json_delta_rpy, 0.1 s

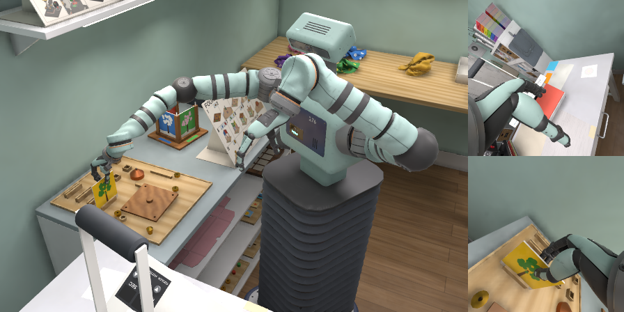R 654 -392 121, 0 0 -100, 52 -86 0, 16, tips 12 25 105, 20 54 106, 6 54 105. L 471 261 512, 0 0 -100, -100 0 0, 81, tips 13 10 103, 18 -89 104, 3 -90 105. Base. Camera 952 886 1036, -46 -69 -55, -83 55 0

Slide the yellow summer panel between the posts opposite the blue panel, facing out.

{"right": {"position": {"x": 0.4, "y": -0.1, "z": -0.6}, "grip": 0.05, "thumb": {"thumb_x": 0.0, "thumb_y": 1.0, "thumb_z": 0.0}, "index": {"index_x": 0.0, "index_y": -1.3, "index_z": 0.0}, "middle": {"middle_x": 0.0, "middle_y": -1.2, "middle_z": 0.0}}}
